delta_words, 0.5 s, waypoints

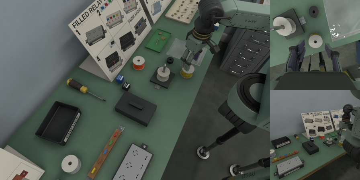R 236 603 519, 0 100 0, 76 0 65, 64. Base. Camera 694, -1 85 53, 100 1 0

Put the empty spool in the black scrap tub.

R left 82 up 51 near 18 open 5 B500500500
